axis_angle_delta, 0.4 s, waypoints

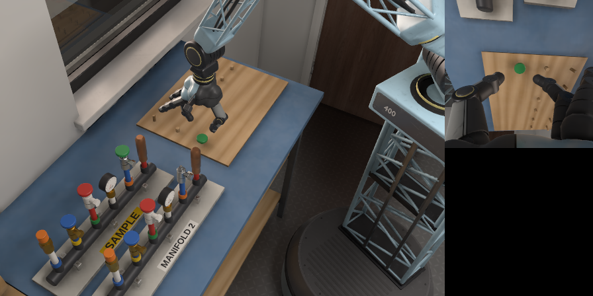R 470 -473 128, 1 -5 -100, 43 -90 5, 59, tips 0 -42 176, 30 124 157, 0 40 177, -30 125 157. Base. Camera 1024 362 1154, -40 -52 -75, -81 59 2

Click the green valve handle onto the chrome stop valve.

position: -1.2 -1.3 -6.1; rotation: 0.53 -0.43 -0.73 0.7; gripper: 5.9; thumb: 0.0 -0.1 0.0; index: 0.0 0.0 0.0; middle: 0.0 0.0 0.0; ring: 0.0 0.0 0.0
base: 0.0 0.0 0.0
